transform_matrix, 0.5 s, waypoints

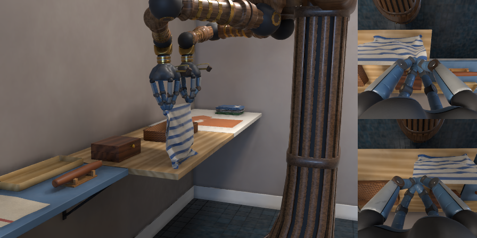R 481 -35 267, -7 0 -100, 71 71 -5, 0, tips 0 -11 178, 10 -1 179, -2 2 173, -14 1 180. L 482 246 266, -7 0 -100, -70 71 5, 0, tips 0 9 180, 11 2 182, -1 -9 184, -11 -1 183. Base. Camera -209 1913 494, 35 -92 -16, -93 -36 1
right matrix: -0.704 0.707 -0.067 0.481 0.709 0.706 -0.002 -0.035 0.046 -0.049 -0.998 0.267; gripper: 0.000; thumb: 0.000 -0.011 0.178; index: 0.010 -0.001 0.179; middle: -0.002 0.002 0.173; ring: -0.014 0.001 0.180
left matrix: -0.708 -0.702 -0.072 0.482 -0.704 0.710 -0.003 0.246 0.054 0.049 -0.997 0.266; gripper: 0.000; thumb: 0.000 0.009 0.180; index: 0.011 0.002 0.182; middle: -0.001 -0.009 0.184; ring: -0.011 -0.001 0.183
base: 0.000 0.000 0.000

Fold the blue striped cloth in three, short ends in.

right matrix: -0.707 0.707 -0.021 0.570 0.708 0.707 0.001 -0.036 0.015 -0.014 -1.000 0.202; thumb: 0.000 0.017 0.157; index: -0.032 0.000 0.144; middle: 0.000 -0.027 0.149; ring: 0.028 0.000 0.146
left matrix: -0.706 -0.708 -0.022 0.571 -0.708 0.706 -0.001 0.247 0.017 0.015 -1.000 0.201; thumb: 0.000 -0.023 0.157; index: -0.034 0.000 0.143; middle: 0.000 0.042 0.144; ring: 0.038 0.000 0.144
